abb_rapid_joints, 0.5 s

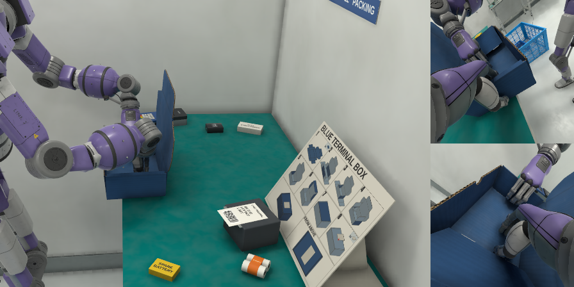R joints 37 14 -38 80 57 -76 -62, 407 -7 838, 1 -4 -100, -4 100 -4, 32, tips 15 23 124, 21 70 125, 4 71 125, -12 73 121. L joints 28 36 -28 91 74 -76 -69, 378 163 849, 0 0 -100, -3 100 0, 19, tips 16 -37 122, 22 -70 126, 3 -71 127, -15 -70 124. Torso joints 529. Base. Camera 337 -1369 1646, 20 87 -45, 98 -19 6
T_ROB_R: MoveAbsJ [37.5,14.0,-38.2,79.7,57.2,-76.3,-61.7], vmax, fine, tool0;
T_ROB_R: g_MoveTo 32.3;
T_ROB_R: Set_thumb [15.3,23.1,123.8];
T_ROB_R: Set_index [21.0,69.8,124.8];
T_ROB_R: Set_middle [3.8,71.0,125.0];
T_ROB_R: Set_ring [-12.3,72.7,121.0];
T_ROB_L: MoveAbsJ [27.7,35.8,-28.4,90.8,73.6,-76.1,-69.4], vmax, fine, tool0;
T_ROB_L: g_MoveTo 19.0;
T_ROB_L: Set_thumb [15.8,-36.5,121.9];
T_ROB_L: Set_index [22.5,-70.5,126.2];
T_ROB_L: Set_middle [3.5,-70.6,126.6];
T_ROB_L: Set_ring [-15.3,-70.2,123.5];
Set_torso [529.1];
Set_base [0.0,0.0,0.0];

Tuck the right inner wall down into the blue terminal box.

T_ROB_R: MoveAbsJ [37.4,14.0,-38.5,79.1,56.5,-76.1,-61.8], vmax, fine, tool0;
T_ROB_R: g_MoveTo 33.7;
T_ROB_R: Set_thumb [15.4,22.9,124.0];
T_ROB_R: Set_index [21.0,71.3,125.1];
T_ROB_R: Set_middle [3.7,71.1,124.5];
T_ROB_R: Set_ring [-12.3,71.8,121.0];
T_ROB_L: MoveAbsJ [27.9,35.7,-28.4,90.8,73.6,-76.2,-69.3], vmax, fine, tool0;
T_ROB_L: g_MoveTo 34.7;
T_ROB_L: Set_thumb [15.1,-22.3,124.0];
T_ROB_L: Set_index [20.9,-71.4,125.6];
T_ROB_L: Set_middle [3.5,-71.6,125.6];
T_ROB_L: Set_ring [-12.6,-72.1,121.7];
Set_base [0.1,-0.1,0.0];
